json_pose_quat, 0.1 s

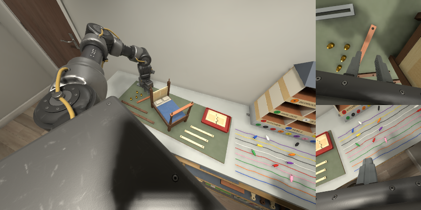R 488 -321 1095, 57 6 -82, 9 -100 -1, 0. L 460 547 899, 0 0 -100, -4 -100 0, 32. Base. Head 46 53. Camera 102 53 1532, 42 43 -80, 72 -69 0
{"right": {"position": [0.488, -0.321, 1.095], "rotation": [0.018, -0.953, -0.044, -0.301], "gripper": 0.000}, "left": {"position": [0.460, 0.547, 0.899], "rotation": [0.002, 1.000, -0.020, 0.000], "gripper": 0.032}, "base": [0.000, 0.000, 0.000], "head": [0.804, 0.926]}

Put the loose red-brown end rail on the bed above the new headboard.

{"right": {"position": [0.488, -0.320, 1.095]}, "left": {"position": [0.458, 0.552, 0.877], "rotation": [0.001, 0.996, -0.092, 0.000]}}
